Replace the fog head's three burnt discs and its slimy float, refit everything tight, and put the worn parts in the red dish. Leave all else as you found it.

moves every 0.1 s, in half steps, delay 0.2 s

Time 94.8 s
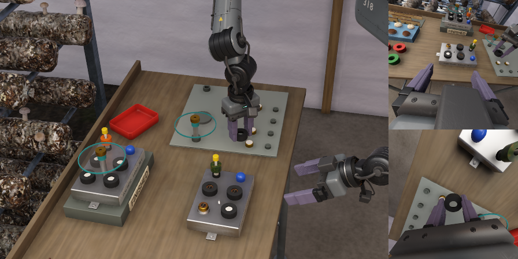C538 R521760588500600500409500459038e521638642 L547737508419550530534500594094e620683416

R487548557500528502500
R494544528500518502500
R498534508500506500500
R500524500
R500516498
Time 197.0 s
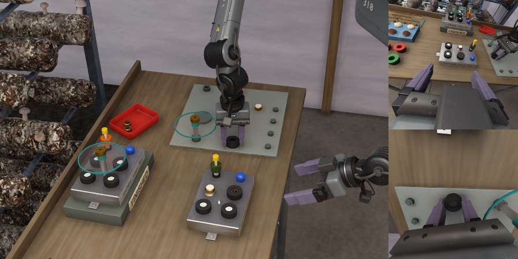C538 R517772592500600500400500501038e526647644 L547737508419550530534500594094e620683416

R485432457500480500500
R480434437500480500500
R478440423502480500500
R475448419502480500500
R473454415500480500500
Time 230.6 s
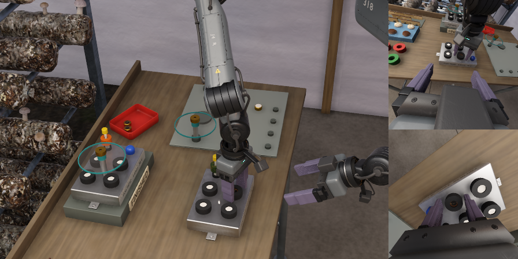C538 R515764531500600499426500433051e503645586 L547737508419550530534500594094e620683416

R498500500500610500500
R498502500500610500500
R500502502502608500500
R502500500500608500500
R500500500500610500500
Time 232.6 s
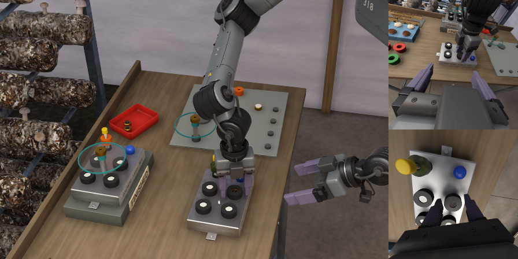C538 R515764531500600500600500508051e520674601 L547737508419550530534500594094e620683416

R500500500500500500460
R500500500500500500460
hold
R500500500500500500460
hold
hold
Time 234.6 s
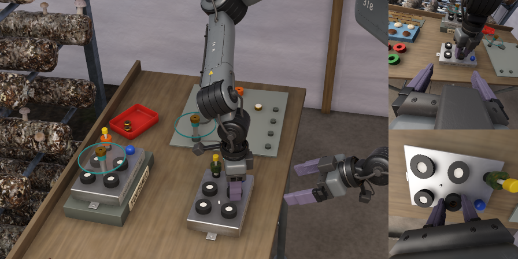C538 R515764531500600500473500596038e511662597 L547737508419550530534500594094e620683416

R502502500500394500500
R502502502500392500500
R502502502500392500500
R502502502500394500500e485468481
R502502502500394500500
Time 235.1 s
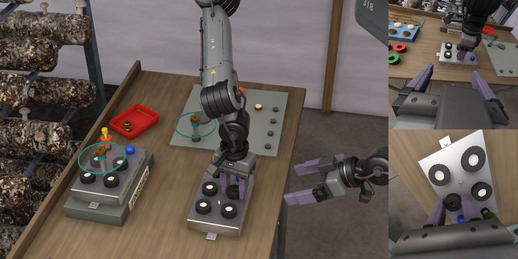C538 R515764530500600500404500527038e507655593 L547737508419550530534500594094e620683416

R502502502500392500500
R502502502500392500500
R502502502500392500500
R502502502500392500500
R500502502500394500500
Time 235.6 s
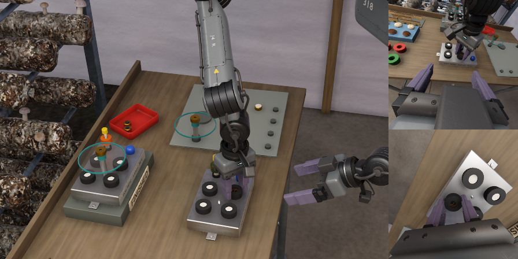C538 R515764531500600500426500432038e503646586 L547737508419550530534500594094e620683416

R500502500500400500512
R500502500500438500500
hold
R500502500500498500500
R500500498500500500500
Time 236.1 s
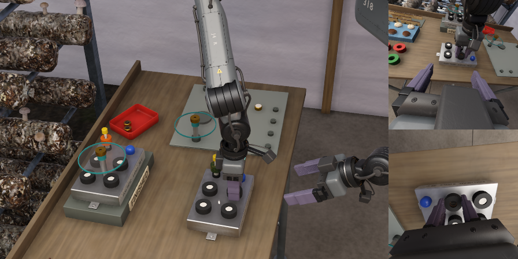C538 R515764531500600500485500401049e502640581 L547737508419550530534500594094e620683416

hold
R500500500500508500500
R500500500500546500500
R500500500500588500500
R500500500500606500500
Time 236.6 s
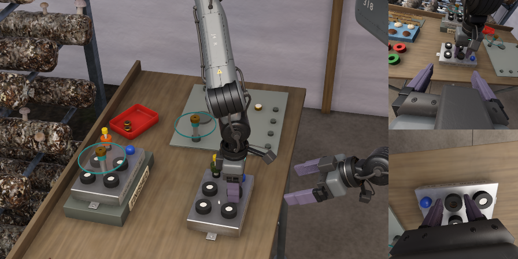C538 R515764531500600500471500404050e502642582 L547737508419550530534500594094e620683416

R500500500500608500500
R500500500500610500500
R500500500500610500500
R498500500500610500500e511526519
R498502500500608500500
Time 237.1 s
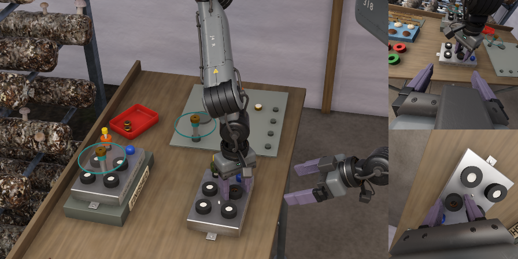C538 R515764531500600499403500475050e505651590 L547737508419550530534500594094e620683416

R500500500500608500500
R502500502500610500500
R500500500500610500500
R500500498500608500500
R500500500500608500500
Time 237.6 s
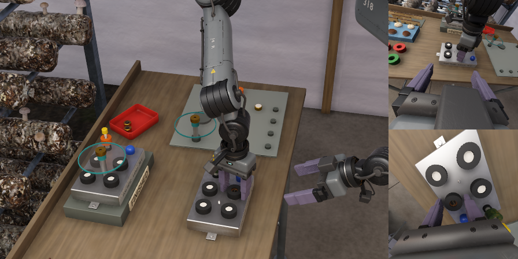C538 R515764531500600500430500571050e509658595 L547737508419550530534500594094e620683416

R500502502500610500500
R500502500500610500500e514524507
R500500498500608500500
R500500500500608500500
R500500502502608500500
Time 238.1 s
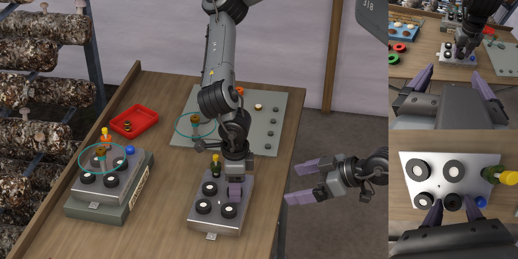C538 R515764531500600500525500597050e514666599 L547737508419550530534500594094e620683416

R500500500500610500500
R500500498500610500500
R500500500500608500500
R500500498500602500500
R500502500500564500500
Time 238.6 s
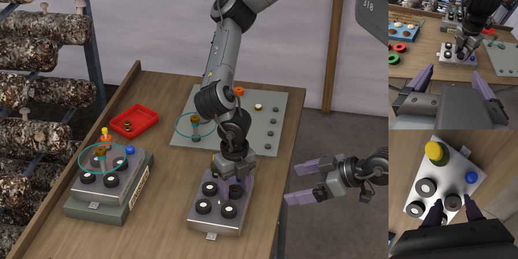C538 R515764531500600500596500527050e519673601 L547737508419550530534500594094e620683416

hold
R500500502500502500500
R500498500500500500460
R502500500500500500460
R502500500500498500460
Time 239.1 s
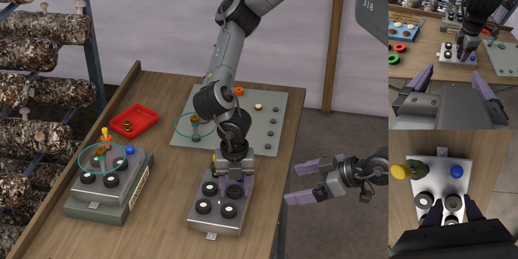C538 R515764531500600500600500499050e521675601 L547737508419550530534500594094e620683416

R500500500
R498500500500500500460
R502500500500500500490
R502500500500500500490
R502500500500500500490
hold
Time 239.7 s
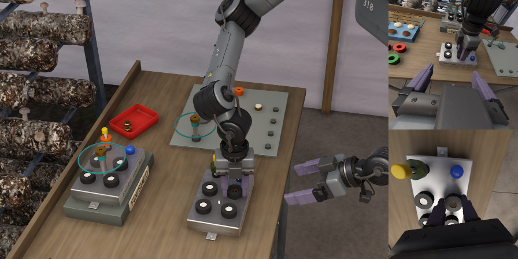C538 R515764531500600500600500500038e521675601 L547737508419550530534500594094e620683416

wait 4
R502500500500454500500e486484497
R502500500500408500500
R502500500500392500500
R502500500500392500500
R502500500500392500500
R502500500500392500500
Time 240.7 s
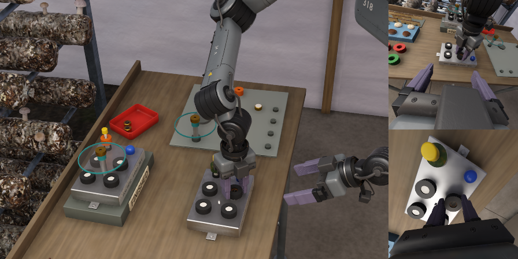C538 R515764531499600500580500560038e516669600 L547737508419550530534500594094e620683416

R502500500500390500500
R502500500500390500500
R502500500500392500500e479470485
R502500500500392500500
R502500500500390500500
